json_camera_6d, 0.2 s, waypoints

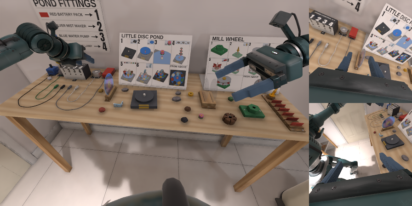R 192 -52 344, -84 41 35, 6 -58 81, 110. L -299 -180 573, 14 -1 99, 99 -8 -14, 50. Base. Camera 466, 0 -75 -66
{"right": {"position": [0.192, -0.052, 0.344], "rotation": [-0.537, -0.703, -0.467, 0.058, -0.583, 0.811], "gripper": 0.110}, "left": {"position": [-0.299, -0.180, 0.573], "rotation": [-0.079, -0.997, 0.003, 0.987, -0.078, -0.140], "gripper": 0.050}, "base": [0.000, 0.000, 0.000]}

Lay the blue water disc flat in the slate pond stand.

{"right": {"position": [0.192, -0.052, 0.344], "rotation": [-0.537, -0.703, -0.467, 0.058, -0.583, 0.811], "gripper": 0.110}, "left": {"position": [-0.299, -0.142, 0.606], "rotation": [0.075, -0.974, 0.213, 0.995, 0.058, -0.087], "gripper": 0.050}, "base": [0.000, 0.000, 0.000]}
